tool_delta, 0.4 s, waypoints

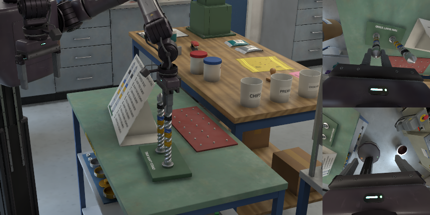R -343 457 1252, 0 100 0, -58 0 -82, 110. L 22 663 1519, 0 100 0, -33 0 94, 26. Base. Camera 924, 0 40 92, 100 0 0

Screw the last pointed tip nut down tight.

R500499500500500500500 L500501500500500499515 B500500499
